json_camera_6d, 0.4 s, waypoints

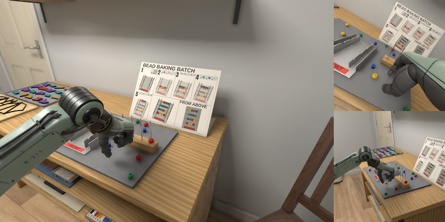R -181 128 600, -16 84 51, 46 -40 79, 19, tips 19 29 149, 20 84 150, 8 52 89, -13 48 79. Base. Camera 1208, 1 -89 -45
{"arm": {"position": [-0.181, 0.128, 0.600], "rotation": [-0.875, -0.360, 0.323, 0.457, -0.400, 0.795], "gripper": 0.019, "thumb": [0.019, 0.029, 0.149], "index": [0.020, 0.084, 0.150], "middle": [0.008, 0.052, 0.089], "ring": [-0.013, 0.048, 0.079]}, "base": [0.000, 0.000, 0.000]}

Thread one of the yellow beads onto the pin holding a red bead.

{"arm": {"position": [-0.214, 0.126, 0.628], "rotation": [-0.875, -0.365, 0.318, 0.456, -0.402, 0.794], "gripper": 0.019, "thumb": [0.020, 0.030, 0.149], "index": [0.020, 0.083, 0.150], "middle": [0.008, 0.052, 0.089], "ring": [-0.014, 0.049, 0.079]}, "base": [0.000, 0.000, 0.000]}
